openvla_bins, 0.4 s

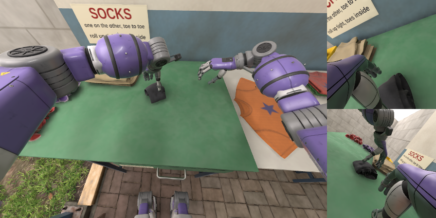R 211 -148 548, -36 46 81, -90 -40 -17, 41, tips 15 19 124, 21 75 125, 4 75 125, -13 76 122. L -47 -136 573, 4 63 78, 48 67 -57, 96, tips 15 9 124, 21 -103 125, 4 -103 125, -13 -104 122. Base. Head 0 55. Camera 1276, 0 -57 -82

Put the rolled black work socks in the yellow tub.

128 128 128 128 128 128 110 128 128 128 128 128 128 128 128 128 128 128 128 128 137 142 115 134 123 255 128 128 128 128 128 128 128 128 128 128 128 128 128 128 128 128 128
